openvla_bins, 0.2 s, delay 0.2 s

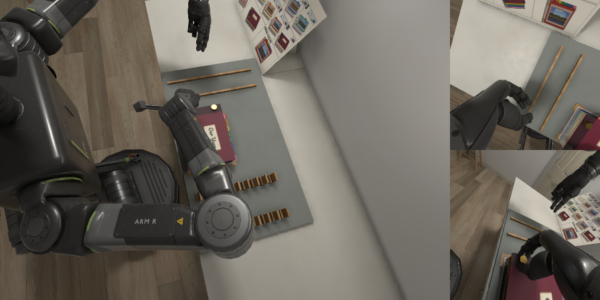R -142 -128 783, -10 33 94, 7 -94 34, 11, tips 14 34 125, 24 58 126, 6 61 125, -10 42 56, -22 42 51. L -87 -356 796, -21 90 39, -9 38 -92, 15, tips 15 -32 125, 24 -62 126, 6 -62 126, -10 -41 66, -21 -40 59. Base. Camera 1592, 9 -32 -94

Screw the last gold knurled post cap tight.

127 128 127 120 154 201 0 128 128 128 128 127 128 128 128 128 128 128 128 128 128 128 128 128 128 128 128 128 38 128 128 128 128 128 128 128 128 128 128 128 128 128 128 128 128 128 128
